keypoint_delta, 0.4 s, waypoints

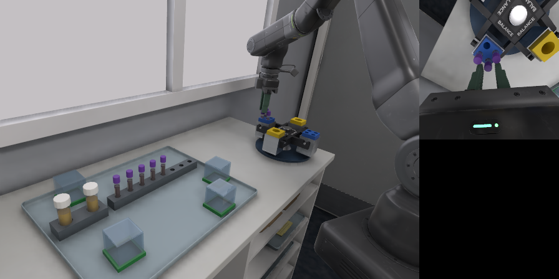R 230 303 974, 0 100 0, 6 0 -100, 22. Base. Camera 1264, 3 42 91, 100 -8 0

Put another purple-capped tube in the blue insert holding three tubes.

R470473470501501504501501495 B500500500
